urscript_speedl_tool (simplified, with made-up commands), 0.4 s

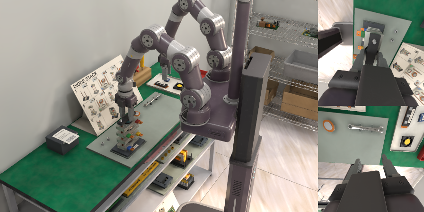R 40 1121 2017, 0 100 1, 30 -1 95, 63. L -156 1126 1616, 1 100 -1, -84 1 54, 39. Base. Camera 1324, 0 55 83, 100 0 0

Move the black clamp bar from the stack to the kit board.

right: speedl(in_tool([0.000, 0.000, 0.000, 0.00, 0.00, 0.00]), a=5)
right: rq_move(85)
left: speedl(in_tool([-0.002, 0.000, -0.001, -0.01, -0.02, 0.00]), a=5)
left: rq_move(255)
set_base([0.000, 0.000, 0.000])
